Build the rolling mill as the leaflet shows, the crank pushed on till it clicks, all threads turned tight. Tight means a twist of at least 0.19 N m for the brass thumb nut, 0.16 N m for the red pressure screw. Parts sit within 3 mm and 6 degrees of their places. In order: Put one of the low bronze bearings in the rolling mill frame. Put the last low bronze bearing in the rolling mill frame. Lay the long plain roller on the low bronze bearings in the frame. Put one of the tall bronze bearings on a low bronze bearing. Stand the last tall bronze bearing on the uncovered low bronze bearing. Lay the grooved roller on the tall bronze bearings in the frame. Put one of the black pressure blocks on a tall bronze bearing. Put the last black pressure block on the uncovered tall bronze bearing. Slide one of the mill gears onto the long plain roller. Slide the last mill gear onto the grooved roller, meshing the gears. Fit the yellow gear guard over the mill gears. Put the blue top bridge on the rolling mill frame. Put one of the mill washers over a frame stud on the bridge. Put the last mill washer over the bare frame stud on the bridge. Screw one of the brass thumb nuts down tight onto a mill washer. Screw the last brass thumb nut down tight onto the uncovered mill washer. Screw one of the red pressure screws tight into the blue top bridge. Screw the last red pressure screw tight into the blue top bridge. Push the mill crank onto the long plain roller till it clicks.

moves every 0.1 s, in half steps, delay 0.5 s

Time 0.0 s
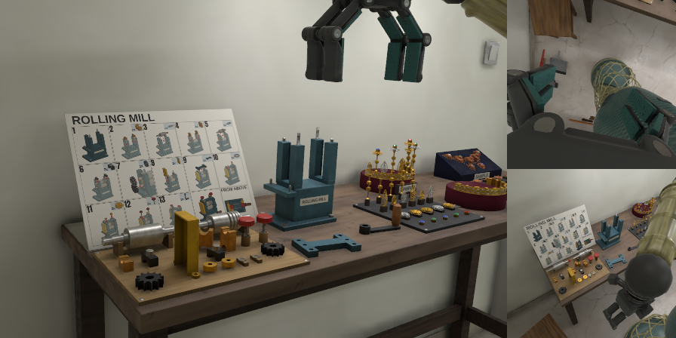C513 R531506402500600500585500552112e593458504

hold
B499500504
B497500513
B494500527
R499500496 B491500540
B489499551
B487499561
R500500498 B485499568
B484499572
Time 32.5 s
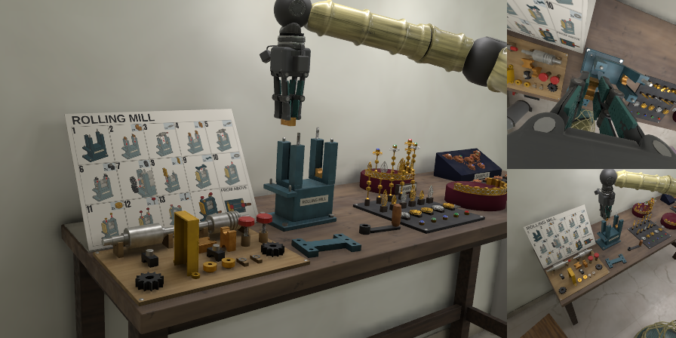C513 R522533556500600500583500555017e639499563

R500502498
hold
hold
hold
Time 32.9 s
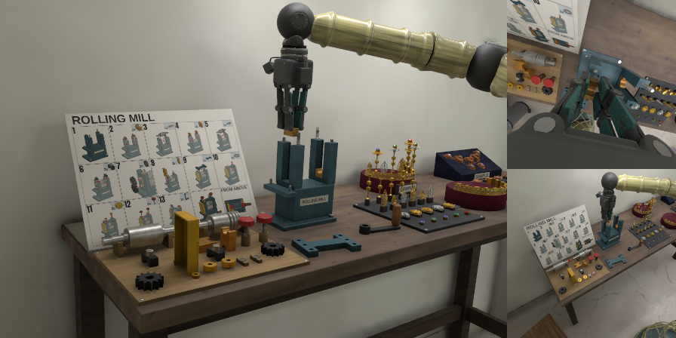C513 R523540558500600500584500554017e642502564

hold
hold
hold
R502506498
R502514498500498498500
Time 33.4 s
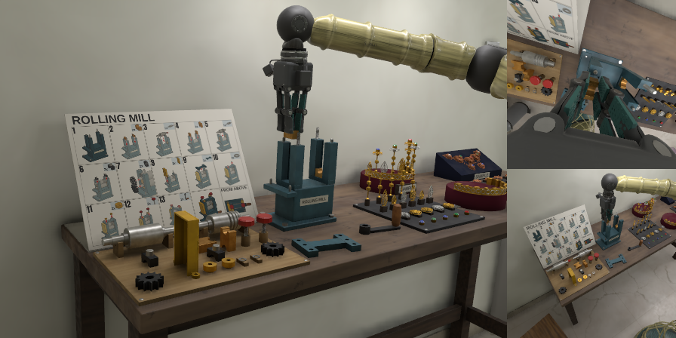C513 R523540558500600500584500554017e642503564

R502518498
R500516498
R500516500
R500514500
R500510498
R500504498
R502500498
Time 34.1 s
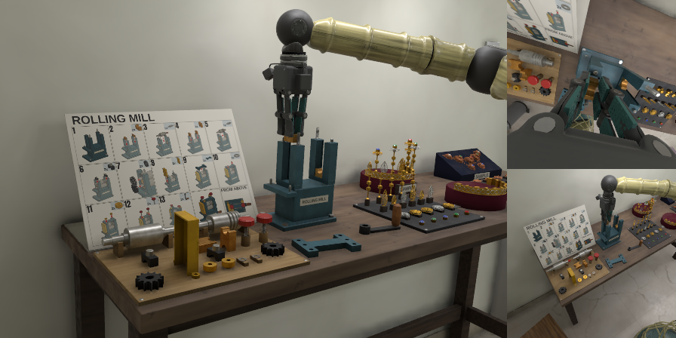C513 R523543558501600500583499555017e642504564

hold
hold
hold
R500500498502500500510
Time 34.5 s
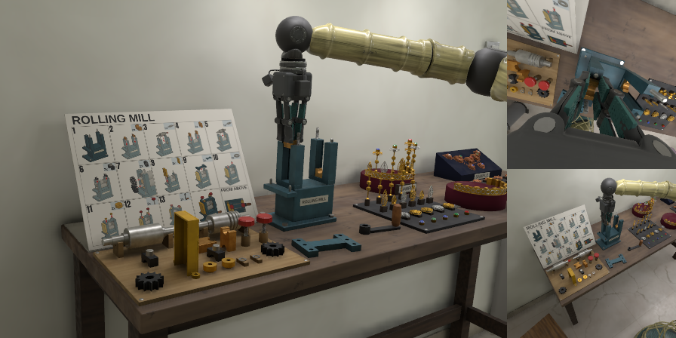C513 R523547558501600500583499555017e642505565

R500500498502500500507
R500498498
hold
hold
hold
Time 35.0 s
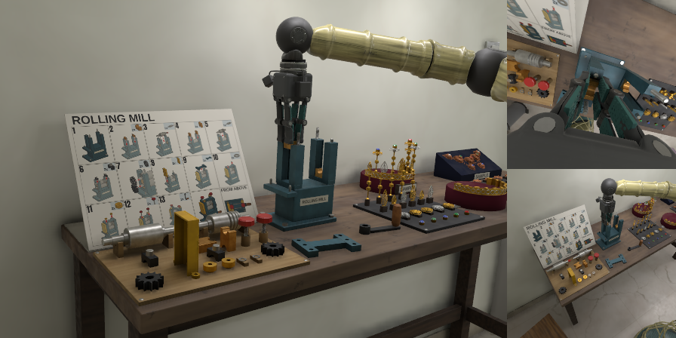C513 R524547558501600500583499555017e643505565

R500486498
R500468498500500500540
R500440498500500500540
R500422498500502500540
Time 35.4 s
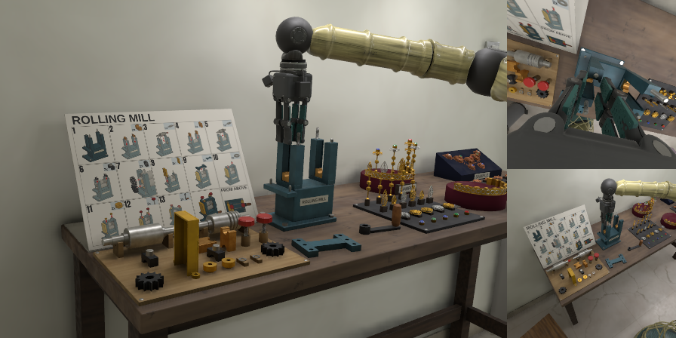C513 R524547558501600501583499555024e642505565

R495426495500504500527
R488444490500506500500
R476474479500512500500e472490492
R465500469500520500500e462496492
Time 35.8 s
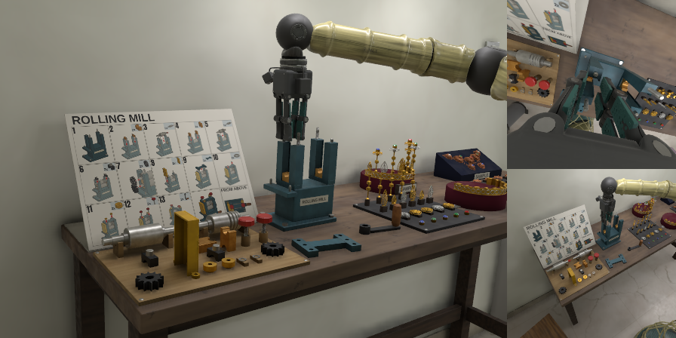C513 R523544558501600501583499555025e642503564

R446524456500532500500e447496488
R433538446500540500500e441498485
R423546439500544500500e430502481
R421548438500546500500
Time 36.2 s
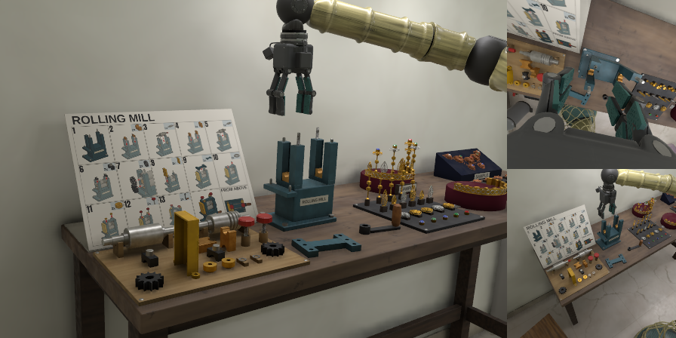C513 R522528557500600500586499552067e638497562

R421548438502546502500
R423548437502544502500
R423548435500544502500
R421546438500546502500
